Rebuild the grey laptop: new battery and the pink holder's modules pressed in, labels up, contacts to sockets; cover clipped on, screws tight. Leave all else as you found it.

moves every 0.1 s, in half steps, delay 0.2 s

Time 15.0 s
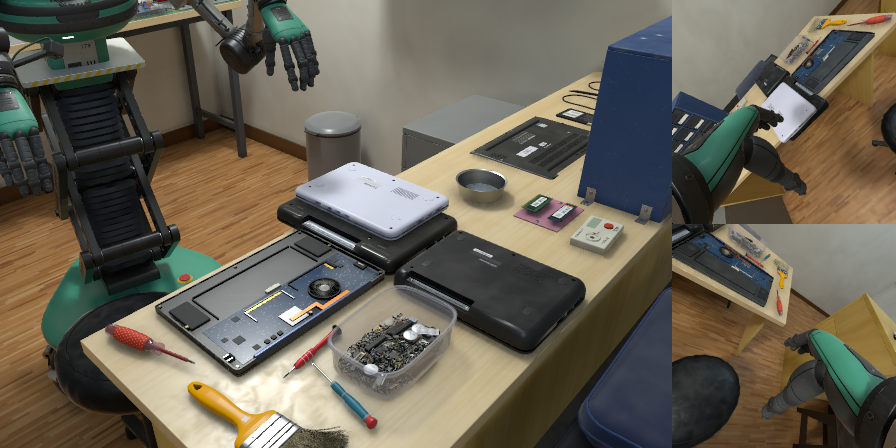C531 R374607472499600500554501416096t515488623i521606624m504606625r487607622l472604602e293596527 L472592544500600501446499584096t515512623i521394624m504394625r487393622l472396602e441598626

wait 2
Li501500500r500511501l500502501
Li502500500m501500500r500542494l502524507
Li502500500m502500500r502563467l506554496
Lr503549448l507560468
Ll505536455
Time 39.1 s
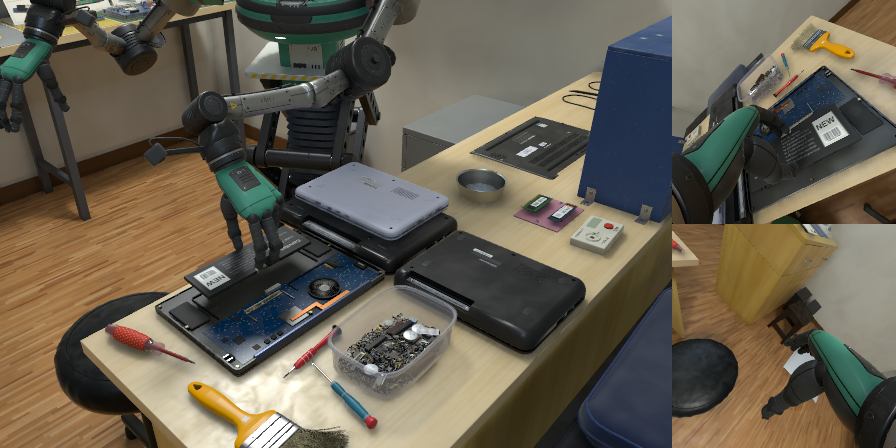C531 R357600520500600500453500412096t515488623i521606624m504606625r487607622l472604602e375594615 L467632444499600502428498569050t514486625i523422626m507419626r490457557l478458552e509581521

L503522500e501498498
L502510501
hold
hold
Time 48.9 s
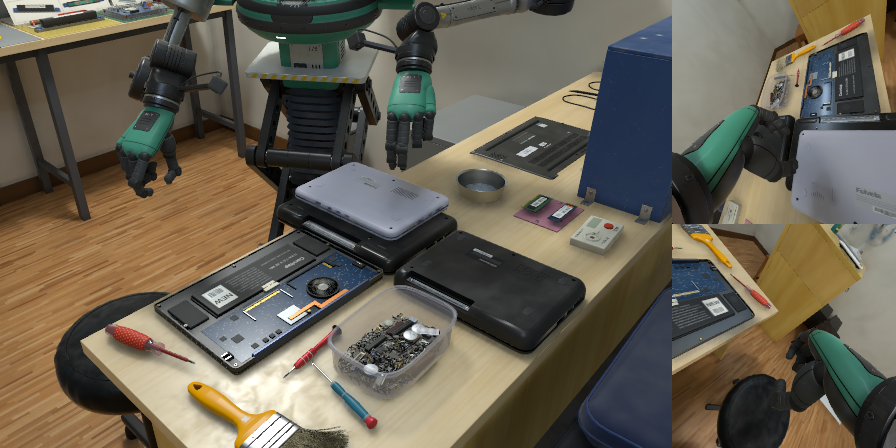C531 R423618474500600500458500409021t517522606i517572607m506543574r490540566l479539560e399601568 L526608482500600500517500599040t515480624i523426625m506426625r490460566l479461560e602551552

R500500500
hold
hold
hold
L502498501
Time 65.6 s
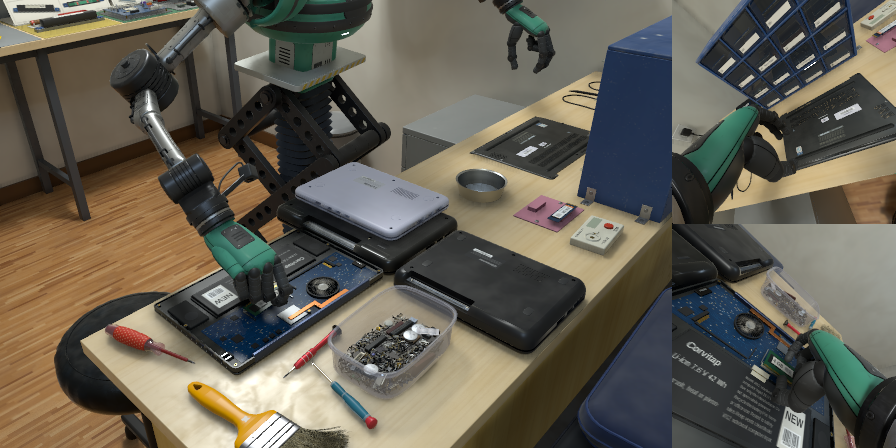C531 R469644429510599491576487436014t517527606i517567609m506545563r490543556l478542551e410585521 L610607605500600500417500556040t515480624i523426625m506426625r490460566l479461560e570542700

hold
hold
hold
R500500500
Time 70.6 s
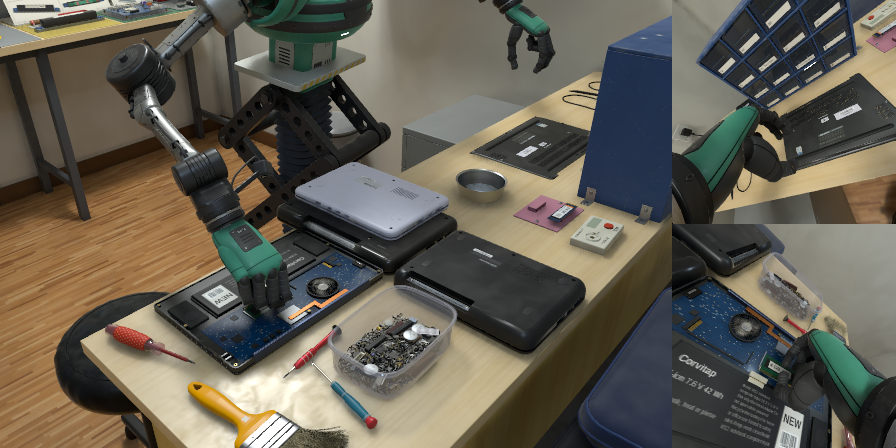C531 R470643428500600499572499430001t517534606i518556608m506543574r490540566l479539560e411581515 L610607605500600500417500556040t515480624i523426625m506426625r490460566l479461560e570542700

R500516500t501502498i501496498m500500498r500500498l500501498
R500518500t501503498i501495497m500500497r500500497l501500497
R499516502m500500497r500500497l501500497
R497514500503500500500t501501501i500498500m500500497r500500497l501501497
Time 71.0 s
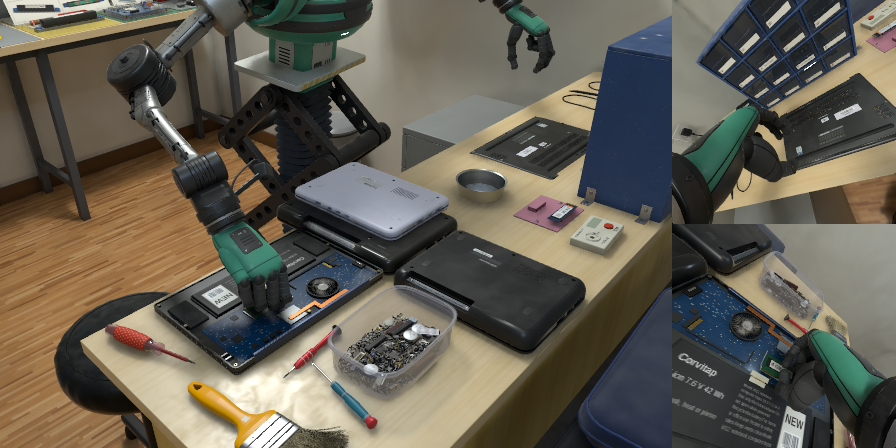C531 R470644428501600499572499430000t517537605i519555607m506543574r490540566l479539560e411582515 L610607605500600500417500556040t515480624i523426625m506426625r490460566l479461560e570542700

R497514500m500500497r500500497l501501497
R497516503502500501500m500500497r500500497
Rm500500497r500501497l500500498
hold
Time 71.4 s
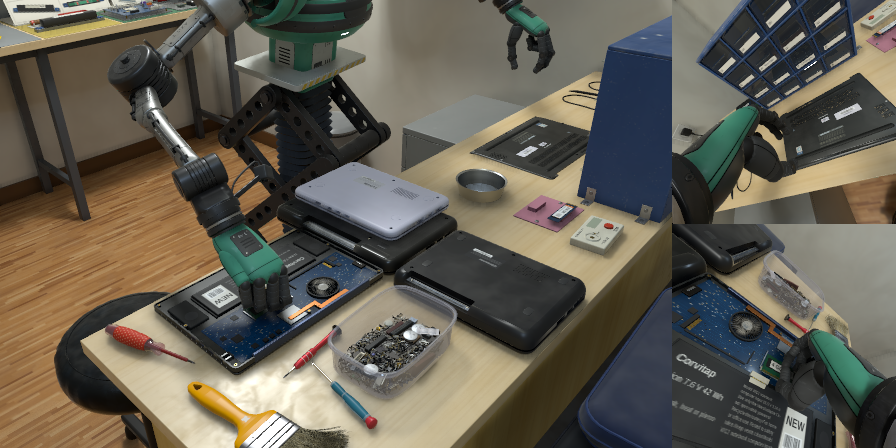C531 R470645428501600499572499430000t518540602i520552605m507543569r490540561l479540555e411582515 L610607605500600500417500556040t515480624i523426625m506426625r490460566l479461560e570542700

Rm500500497r500501497l500500498
R496518502
hold
Rm500501498r500501499l500501499
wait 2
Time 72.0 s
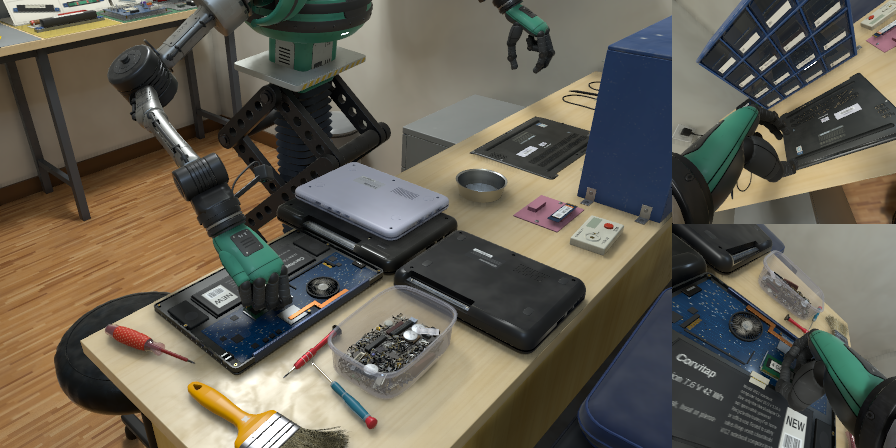C531 R470645428501600499572499430000t518540602i520552605m507544564r490541557l479540552e411582515 L610607606500600500417500556040t515480624i523426625m506426625r490460566l479461560e570542700

R497498503i500500501m500501500r499501500l500501500
R497478503t500496504i499505502m500500502r500500502l500500501
R497462500t499489503i498512502m500499504r500499506l500499503
R499458502t499487502i498515501m500499509r500499505l500499505
R500472503t499489502i498512501m500500506l500499504
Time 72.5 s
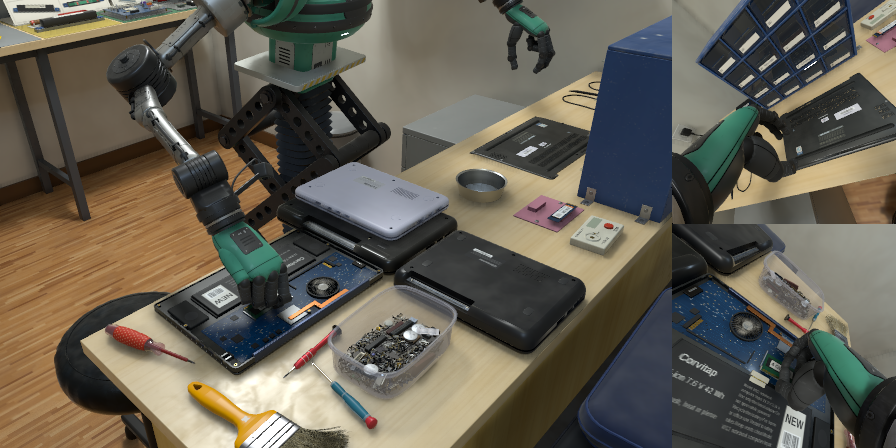C531 R470643428500600500571500430000t518539604i519553606m507545563r490542557l478541551e411581515 L610607605500600500417500556040t515480624i523426625m506426625r490460566l479461560e570542700

Rt500495500i499506500m499500506r500498504
Rt500498500l500500502
Rr500499503l501500502
Rm500500501r500501501
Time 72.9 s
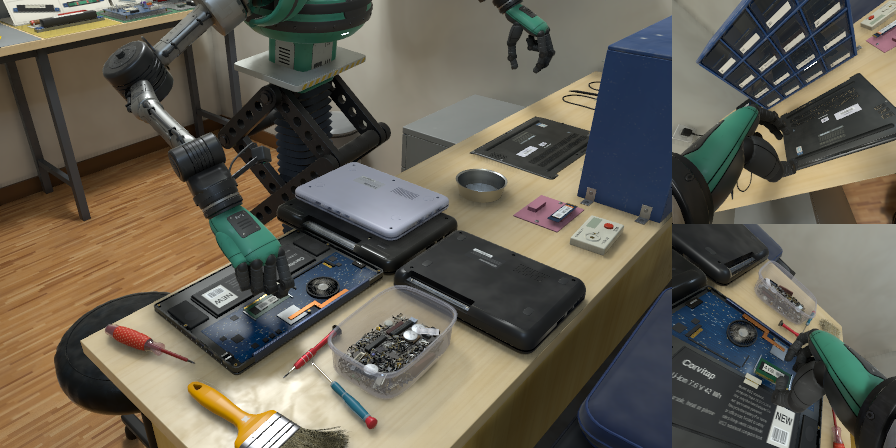C531 R470638428500600500571499430016t517525607i517569608m506544572r490541563l478540556e409580516 L610607605500600500417500556040t515480624i523426625m506426625r490460566l479461560e570542700

R500498500r500501501l501500501
Rl500500501
R498498499
R498498499l500499501
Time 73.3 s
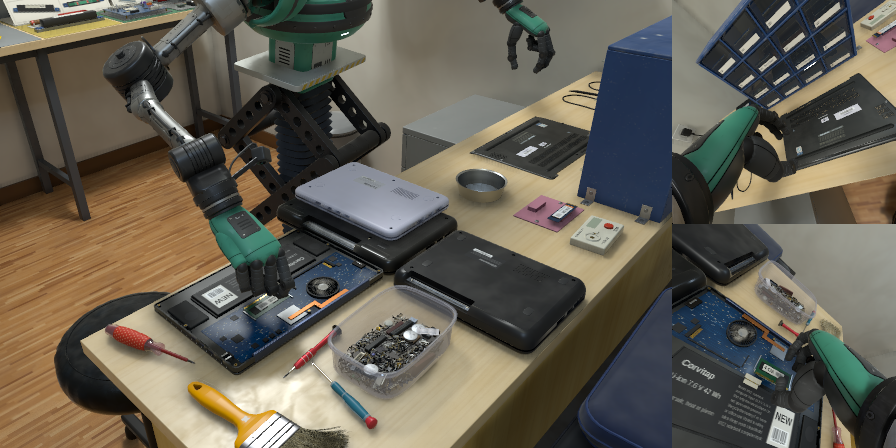C531 R470638428500600500571500430016t517525606i517569608m506543574r490540566l479540558e410580516 L610607605500600500417500556040t515480624i523426625m506426625r490460566l479461560e570542700

hold
hold
R503502503t501505500i501495500
R505506507
R504510508i500495500
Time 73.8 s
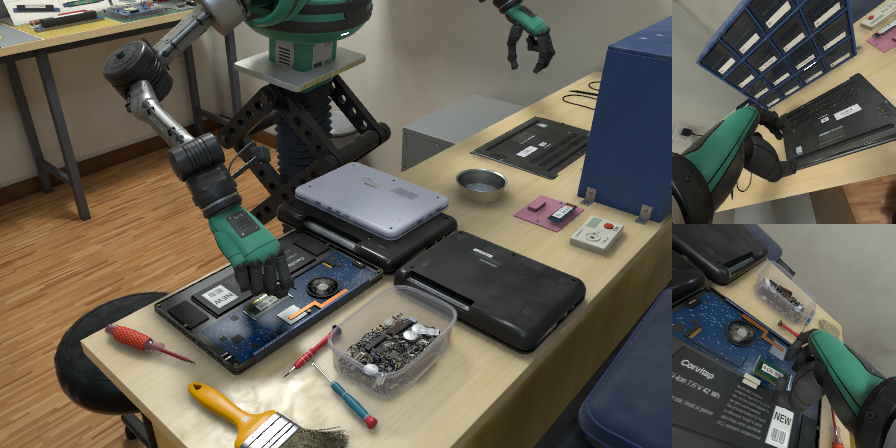C531 R470637428500600500571500430016t517525607i517569608m506543574r490540566l479539560e410580515 L610607605500600500417500556040t515480624i523426625m506426625r490460566l479461560e570542700

R502512504t500502500i500495500
R502512501i501495500
R500510500t500502500i501495500
R500510500t500503500i501495500
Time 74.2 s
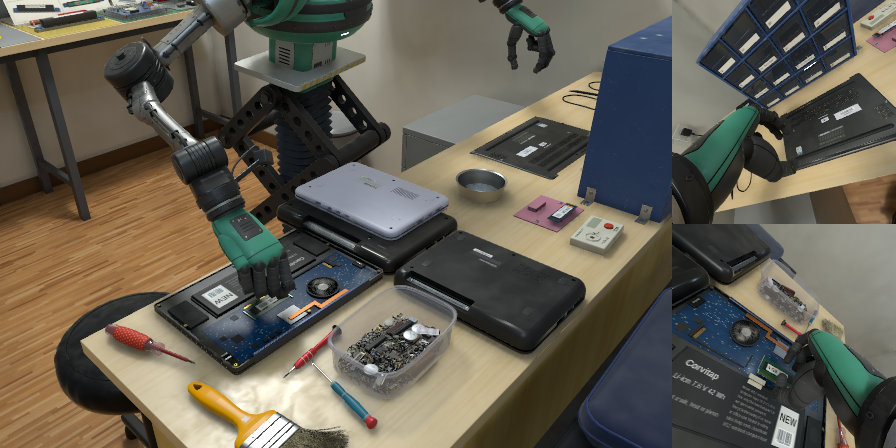C531 R471640429500600500571500430008t518530607i518562608m506543574r490540566l479539560e410581516 L610607605500600500417500556040t515480624i523426625m506426625r490460566l479461560e570542700

R500510500500502500500t500503500i500496500
R500510500t500503500
R500510500t500503500
R500510500t500503500
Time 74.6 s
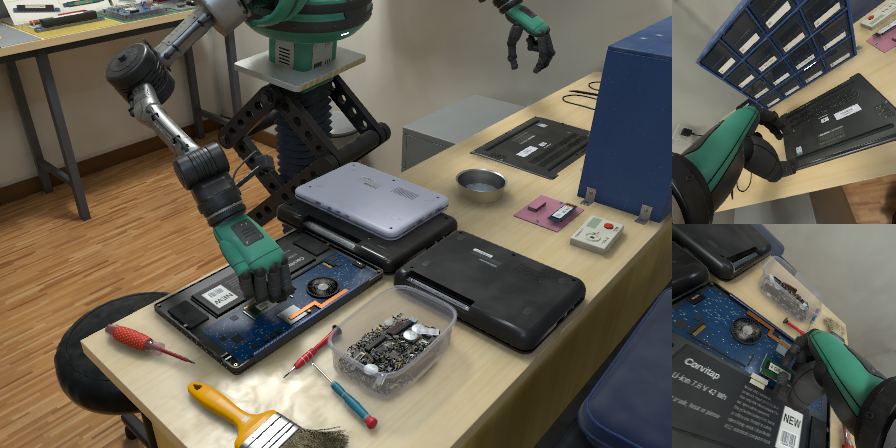C531 R471642429500600500571500430002t518533607i519557608m506543574r490540566l479539560e410581516 L610607605500600500417500556040t515480624i523426625m506426625r490460566l479461560e570542700

R500510500t500499499i500499499
R499508502t500502498i501496498m500500499r500500498l500500499
R499506502t500499500i500499500m500501500r499500500l501500500
Rt500502500i500498500r500500499
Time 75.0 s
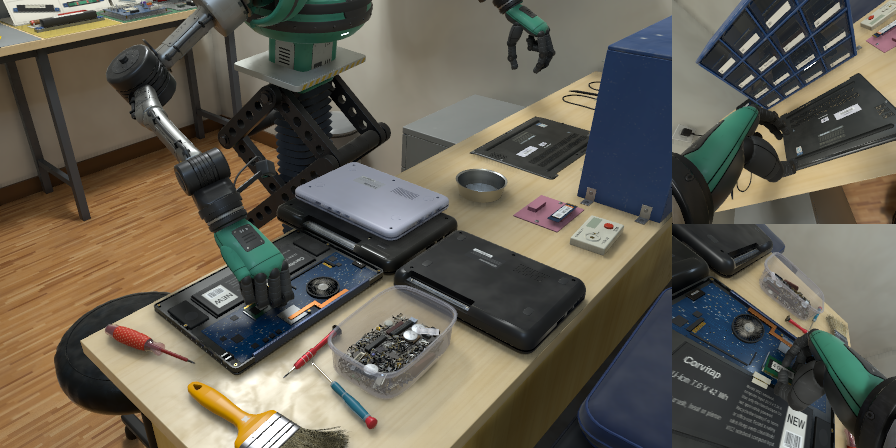C531 R471644429500600500571500429000t518536606i519556607m506543574r490540566l479539560e411582516 L610607605500600500417500556040t515480624i523426625m506426625r490460566l479461560e570542700

Rt500504499i500497499m500500497r500500497l501501498
Ri501496498l501500497
Rt500500502i500502501m500500502r500500502l500500501
Rm500500502r500500502l500500502
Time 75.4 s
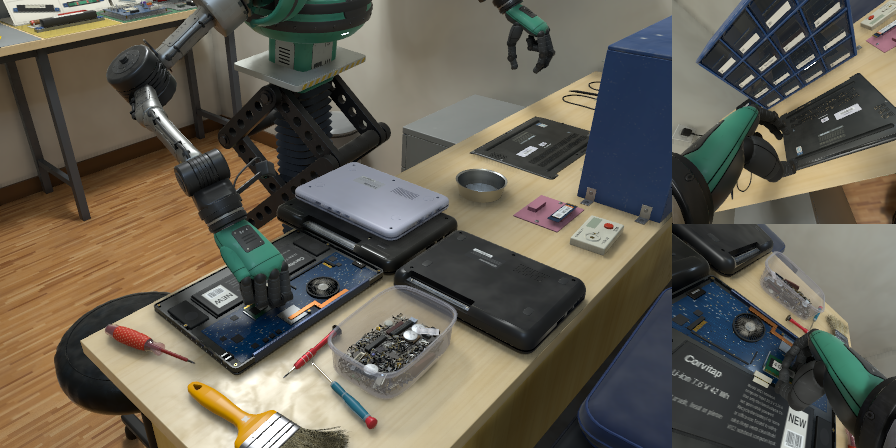C531 R471644429500600500571500430000t518539604i519553607m506544572r490540564l479539558e411582516 L610607605500600500417500556040t515480624i523426625m506426625r490460566l479461560e570542700

Rt500498503i499503501m500500502r500500502l500500502
Rt500497502m500500501r500500501
Rt500497502
R501504498502498501500
R501502498t500497502
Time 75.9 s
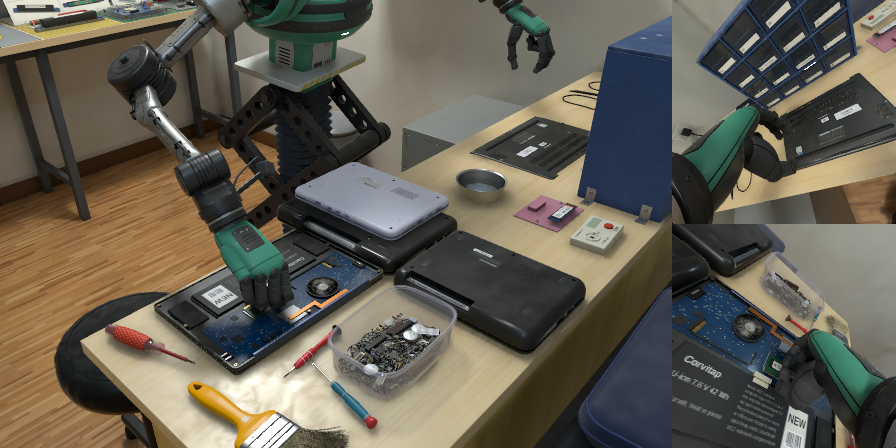C531 R471644429500600500571500429000t518539606i519556608m506543574r490540566l479539559e411582516 L610607605500600500417500556040t515480624i523426625m506426625r490460566l479461560e570542700

Rt500497502
R501502498
hold
R501504498
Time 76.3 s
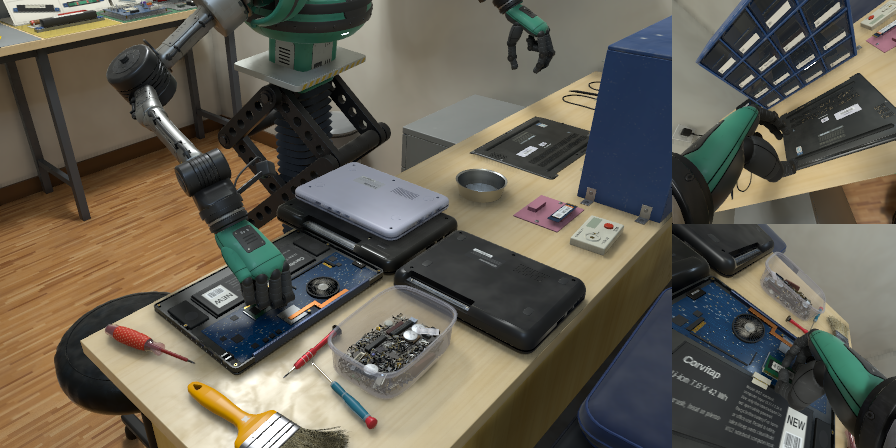C531 R471644429500600500572500430000t518538606i519556608m506543574r490540566l479539559e411582515 L610607605500600500417500556040t515480624i523426625m506426625r490460566l479461560e570542700

hold
R500502500
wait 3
R500494500t499492502i499506500
R500486500t499486501i498512500
R502486501495502496500t499484500i498513500
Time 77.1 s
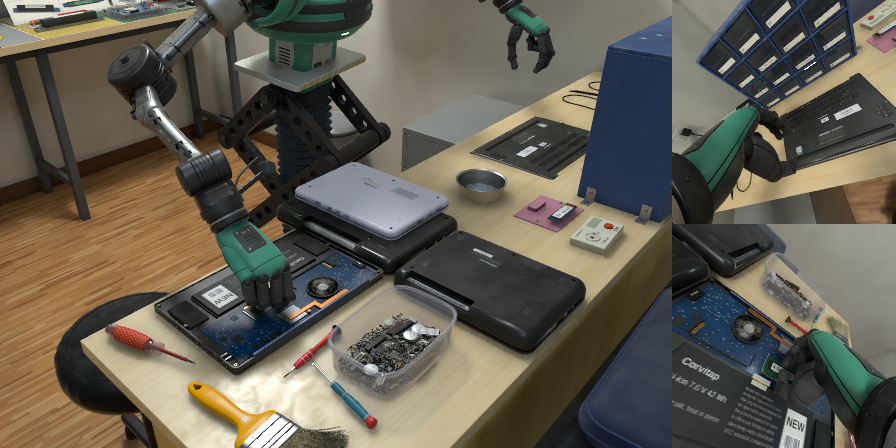C531 R471644429500600500572500430000t518537607i519556608m506543574r490540566l479539559e411582515 L610607605500600500417500556040t515480624i523426625m506426625r490460566l479461560e570542700

R503492503491502492500t500493499i499508500
R503498503492502494500t500499499
R504498501t500502499
hold
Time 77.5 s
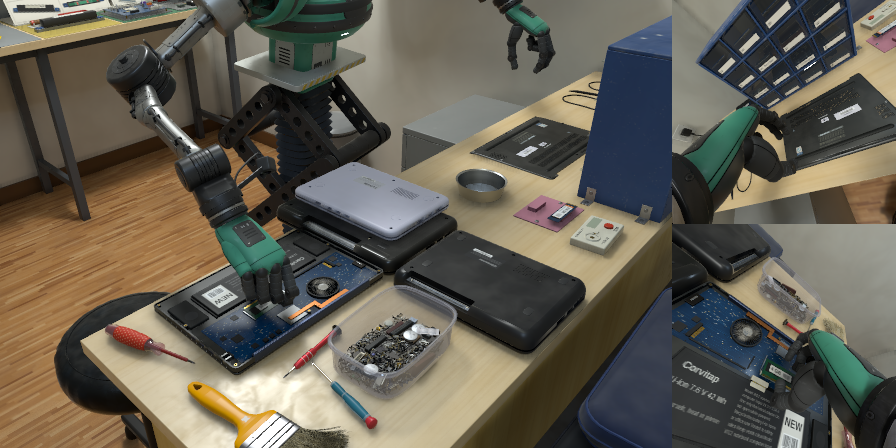C531 R472642429502600497571497429020t517521607i517569608m506543574r490540566l479539559e410582517 L610607605500600500417500556040t515480624i523426625m506426625r490460566l479461560e570542700

hold
hold
R500500500
hold
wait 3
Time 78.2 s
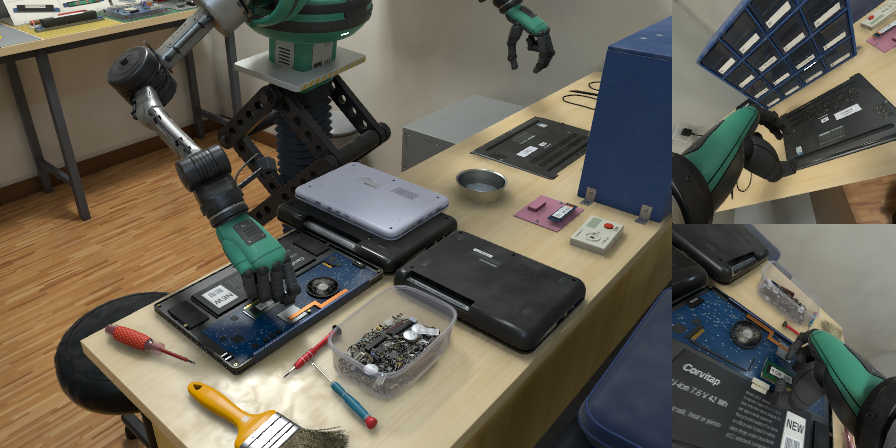C531 R472642429503600496570495429019t517523607i517570608m506543574r490540566l479539559e410583518 L610607605500600500417500556040t515480624i523426625m506426625r490460566l479461560e570542700

R500504500
R500508500
R500510500
R500508500
R500506500
hold
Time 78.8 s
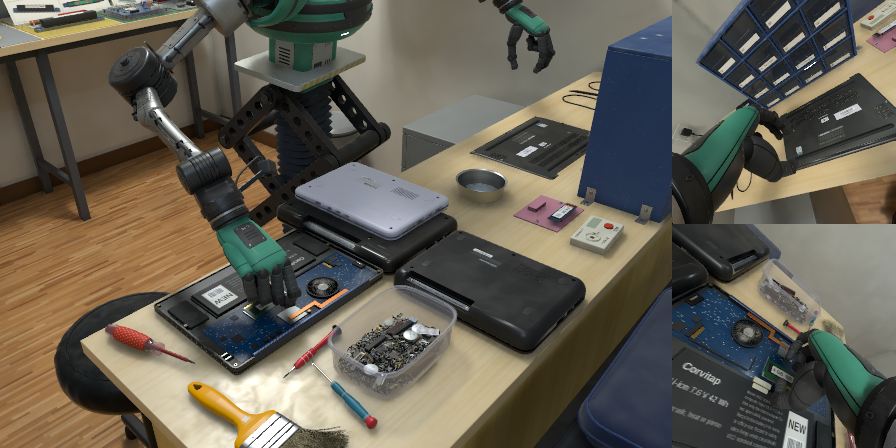C531 R472643429503600496571495429019t517523607i517570608m506543574r490540566l479539559e411583518 L610607605500600500417500556040t515480624i523426625m506426625r490460566l479461560e570542700

hold
R500502500
Rt501501501
hold
hold
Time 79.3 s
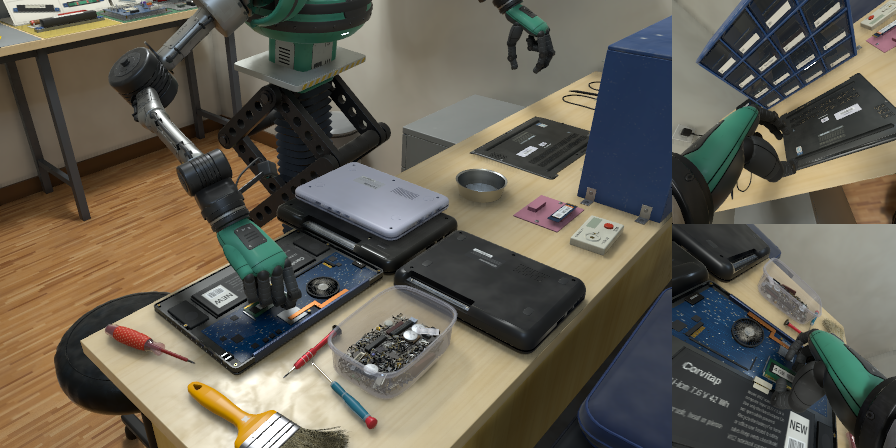C531 R472644429503600496570495429018t516523606i517570608m506543574r490540566l479539559e411584518 L610607605500600500417500556040t515480624i523426625m506426625r490460566l479461560e570542700

R500500500
hold
R501498498501498498500
R501500498
R501500498500500500500
R501500498
R503500497t500499500
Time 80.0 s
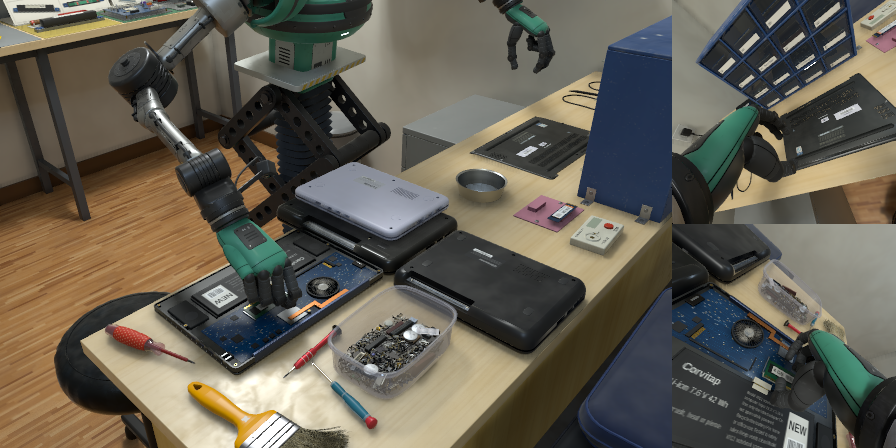C531 R473643429504600497571495430017t517524607i517570608m506543574r490540566l479539559e411583517 L610607605500600500417500556040t515480624i523426625m506426625r490460566l479461560e570542700

hold
R501502498
hold
R500500500
